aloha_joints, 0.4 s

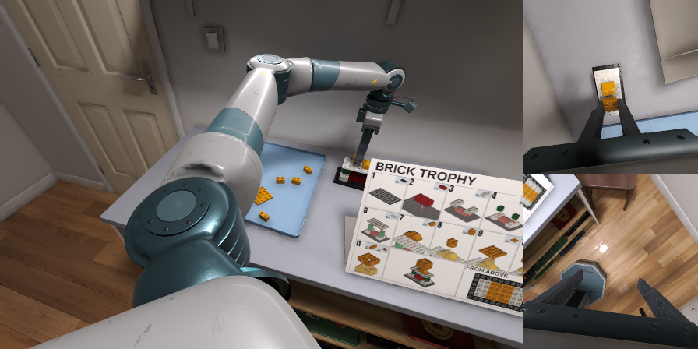R joints 108 59 -89 130 -72 97 -107, 441 -279 246, 0 0 -100, 0 -100 0, 128. L joints 97 60 -101 74 -85 86 147, 648 551 117, 0 0 -100, -72 -69 0, 30. Torso joints 661. Base. Head 68 41. Camera 87 79 594, 28 70 -66, 93 -38 0
[1.691, 1.052, -1.764, 1.288, -1.486, 1.501, 2.560, 0.24, 1.892, 1.024, -1.546, 2.270, -1.250, 1.689, -1.875, 1.00, 0.661, 0.000, 0.000, 0.000, 1.182, 0.717]

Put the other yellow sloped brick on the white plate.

[1.671, 1.046, -1.765, 1.282, -1.489, 1.480, 2.558, 0.00, 1.892, 1.024, -1.546, 2.270, -1.250, 1.689, -1.875, 1.00, 0.661, 0.000, 0.000, 0.000, 1.182, 0.717]
